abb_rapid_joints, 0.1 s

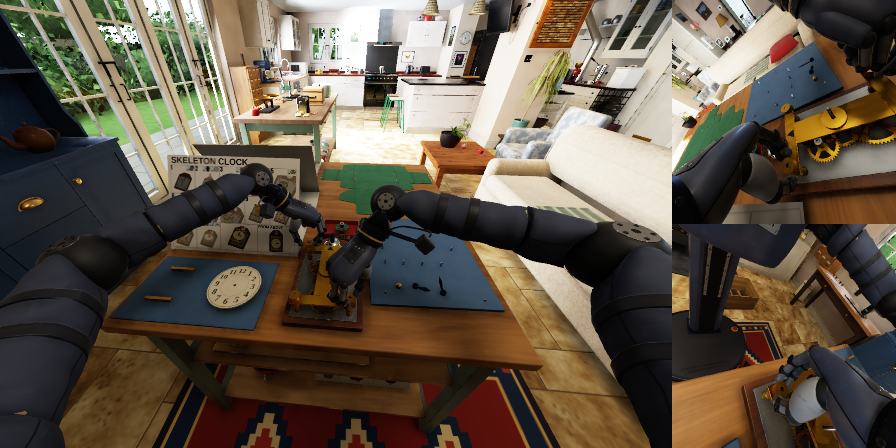R joints 92 26 -93 92 126 -73 -71, 438 -7 85, 0 -1 -100, -66 75 -1, 16, tips 15 31 124, 24 63 125, 6 62 125, -10 40 63, -21 39 57. L joints 83 36 -78 77 103 -66 -36, 613 115 89, -1 1 -100, -30 95 1, 28, tips 15 -26 124, 24 -69 126, 6 -68 125, -10 -42 59, -22 -40 53. Torso joints 576. Base. Camera 137 6 510, 80 5 -60, 6 -100 0
T_ROB_R: MoveAbsJ [92.2,25.8,-93.4,92.5,126.1,-73.3,-70.7], vmax, fine, tool0;
T_ROB_R: g_MoveTo 16.3;
T_ROB_R: Set_thumb [14.8,31.2,123.7];
T_ROB_R: Set_index [24.0,62.8,124.9];
T_ROB_R: Set_middle [5.8,62.3,125.0];
T_ROB_R: Set_ring [-9.7,40.2,62.9];
T_ROB_R: Set_little [-20.8,39.2,56.9];
T_ROB_L: MoveAbsJ [83.2,35.5,-78.3,76.6,103.1,-65.7,-35.6], vmax, fine, tool0;
T_ROB_L: g_MoveTo 27.6;
T_ROB_L: Set_thumb [14.8,-25.8,124.1];
T_ROB_L: Set_index [24.3,-68.6,125.6];
T_ROB_L: Set_middle [5.8,-68.2,125.5];
T_ROB_L: Set_ring [-10.1,-42.0,58.7];
T_ROB_L: Set_little [-21.7,-40.2,53.2];
Set_torso [576.2];
Set_base [0.0,0.0,0.0];

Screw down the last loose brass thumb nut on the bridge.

T_ROB_R: MoveAbsJ [95.3,31.9,-97.0,101.9,120.7,-58.2,-49.4], vmax, fine, tool0;
T_ROB_R: g_MoveTo 1.1;
T_ROB_R: Set_thumb [16.9,48.0,118.8];
T_ROB_R: Set_index [22.1,55.2,123.2];
T_ROB_R: Set_middle [5.8,54.3,122.0];
T_ROB_R: Set_ring [-9.7,40.2,60.5];
T_ROB_R: Set_little [-20.3,39.9,55.8];
T_ROB_L: MoveAbsJ [86.2,39.7,-84.0,87.7,89.2,-56.7,-3.2], vmax, fine, tool0;
T_ROB_L: g_MoveTo 28.6;
T_ROB_L: Set_thumb [14.8,-25.0,124.1];
T_ROB_L: Set_index [24.3,-69.0,125.6];
T_ROB_L: Set_ring [-10.1,-41.0,63.7];
T_ROB_L: Set_little [-21.9,-40.2,55.6];
Set_torso [574.8];
